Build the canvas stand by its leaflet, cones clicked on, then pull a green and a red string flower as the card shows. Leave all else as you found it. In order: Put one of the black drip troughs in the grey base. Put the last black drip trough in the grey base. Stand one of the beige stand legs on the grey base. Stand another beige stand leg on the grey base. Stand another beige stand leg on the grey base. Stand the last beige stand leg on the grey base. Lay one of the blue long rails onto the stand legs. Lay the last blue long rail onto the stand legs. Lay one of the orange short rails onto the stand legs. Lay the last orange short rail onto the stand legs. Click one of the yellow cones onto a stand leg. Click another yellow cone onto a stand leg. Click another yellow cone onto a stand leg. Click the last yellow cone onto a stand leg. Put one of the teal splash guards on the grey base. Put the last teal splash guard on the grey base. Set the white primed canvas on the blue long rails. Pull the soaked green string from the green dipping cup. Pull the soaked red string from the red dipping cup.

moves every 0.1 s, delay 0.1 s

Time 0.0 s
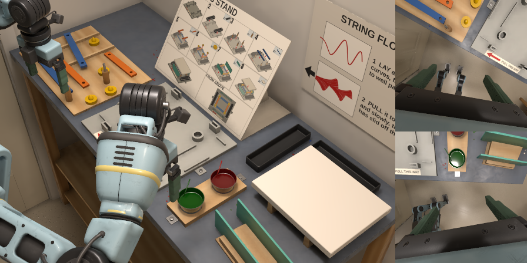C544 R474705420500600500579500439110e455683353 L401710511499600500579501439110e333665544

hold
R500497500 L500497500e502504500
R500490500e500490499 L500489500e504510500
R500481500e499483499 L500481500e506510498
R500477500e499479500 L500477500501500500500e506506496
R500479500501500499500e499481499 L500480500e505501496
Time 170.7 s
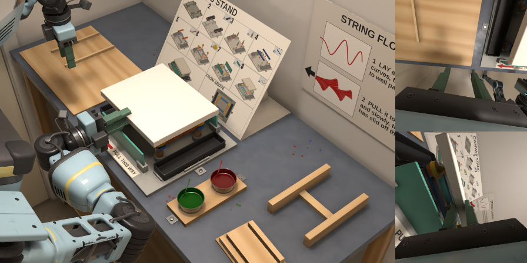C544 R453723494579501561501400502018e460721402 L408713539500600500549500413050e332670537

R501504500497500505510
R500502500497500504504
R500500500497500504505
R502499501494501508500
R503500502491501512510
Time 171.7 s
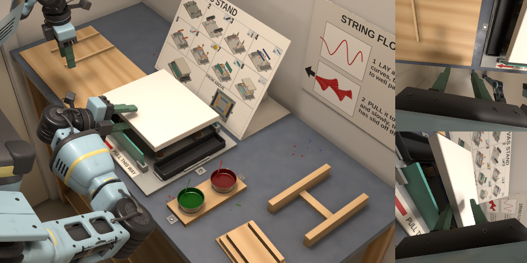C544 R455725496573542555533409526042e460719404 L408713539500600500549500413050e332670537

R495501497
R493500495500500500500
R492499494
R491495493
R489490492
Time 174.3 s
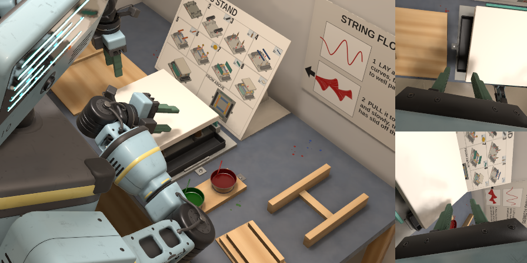C544 R483713480569550552539413531042e492717398 L443713528500600500549500413050e366670527

B505494500
hold
R498500501500500500500
hold
hold
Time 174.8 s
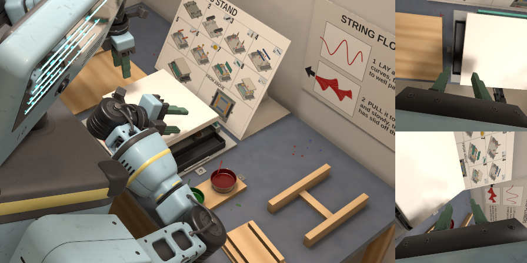C544 R487713479569550552539413531042e496717397 L447713527500600500549500413050e370670526

R513500496500502500500 L503489496
R526500491500504500500 L504479492500502500500
R539500486500505500500 L507482489500509500500
R547500483500506500500 L509492487500515500500
R549500482500507500500 L510499484500518500500
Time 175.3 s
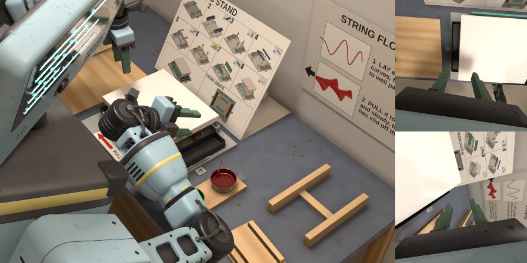C544 R500714475572550548541413528042e504717390 L449707524500600500540500408050e374668526

R549499481500507500500 L511502481500519500500
R548499479500506500500 L512503480500518500500
R548500477500506500500e522497474 L512504480500518500500
R546500475500506500500e521496473 L512504480500518501500
R545499473500507499500 L512504480500518501500
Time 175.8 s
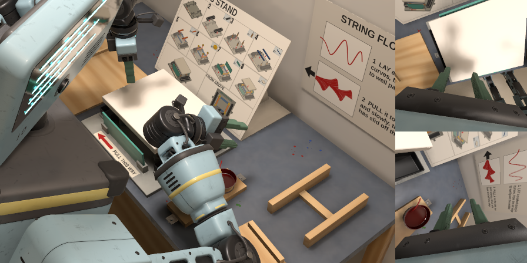C544 R524714465577550539545414524042e513717379 L455708514500600500510500400050e380669526

R543500471500507500500 L512504480499518500500
R542500469500507500500 L512505480499519500500e516500499
R541500467500506500500 L513504479500519500500e516499499
R540500465500506500500 L513504479500518500500
R538500463500506500500 L512504480500518500500
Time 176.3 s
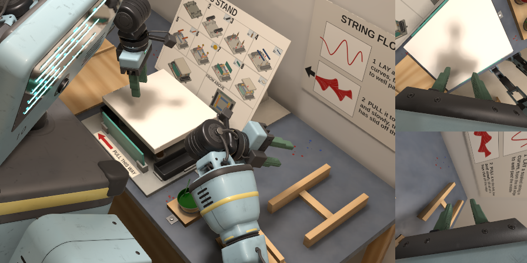C544 R550713446582550529547414517042e523715359 L462710502499600500471500404050e391670526

R536500462500506500500 L512504480500518500500
R534499461500506499500 L512504480500518500500
R533500460500507500500e508493467 L512504480500518500500
R532500461500507500500 L512504480500518500500
R529500463500507500500 L512504480500518500500
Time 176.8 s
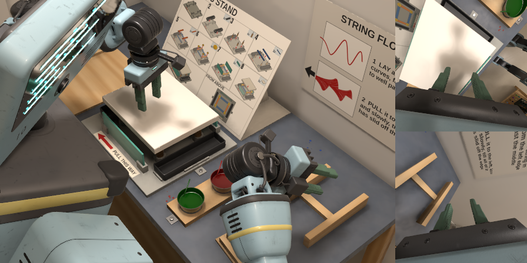C544 R568714427584550520549413512042e526714344 L468712492499600500442500418050e400671524

R521500471500505500500 L512504480499518500500
R513500481500503500500 L512504480499518500500e517499495
R507499491 L512505480500518500500
L512504480500518500500
L512504480500518500500
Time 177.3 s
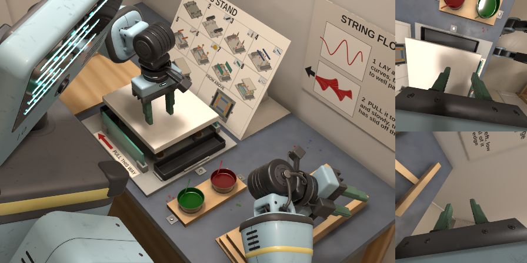C544 R579713414586550513549413508042e527712334 L475715481499600500418499443050e410672521

L512504480500518500500
L512504480500518500500
L512504480500518500500
L512504480500518500500
L512504480499518500500
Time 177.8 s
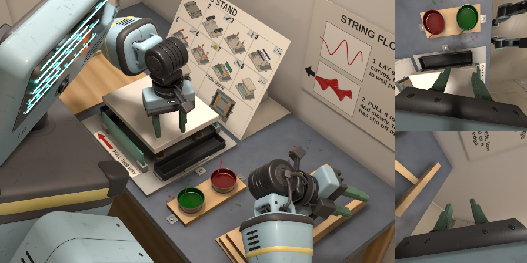C544 R579713414586550513549413508042e527712334 L481717470499600500403499475050e421673516

L512504480499519500500
L512504480500519499500
L512505481500518499500
L511507482500518500500
L509511484500516500500e514500489
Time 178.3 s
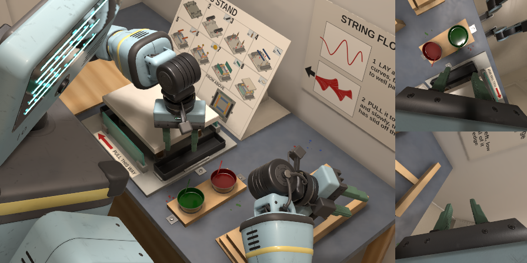C544 R579713414586550513549413508042e527712334 L488719459499600500401499510050e431674510

L508515486500513500500e510503491
R500500500 L506517491500507500500
L503518495
L501512498
L500504500
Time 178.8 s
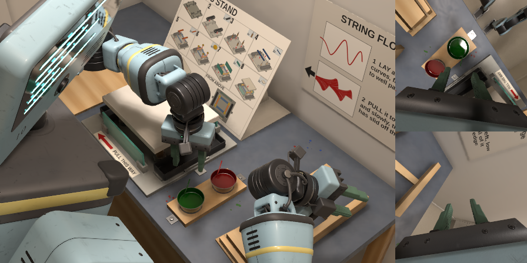C544 R579713414586550513549413508042e527711334 L492727452498600500404498529050e436678505

hold
hold
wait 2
L501509501500498500464
L501518501500496499500
L501521501500496500500
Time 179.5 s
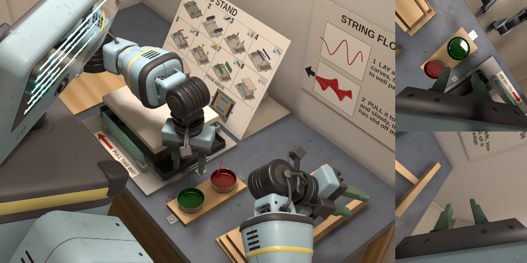C544 R579713414586550513549413508042e527711334 L492730452499600500404499528043e436679505

L501520501500497500500
L501517500
L500514500
L500508499
L500503500
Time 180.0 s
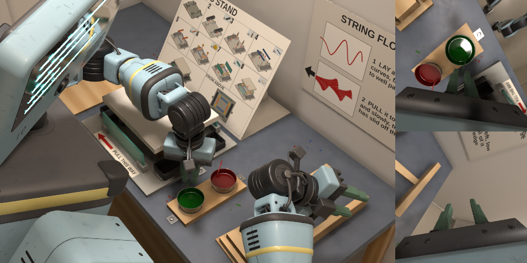C544 R579713414586550513549413508042e527711334 L492740453499600500403499523014e435685504

hold
L500499500500500500486
hold
L500500500
hold
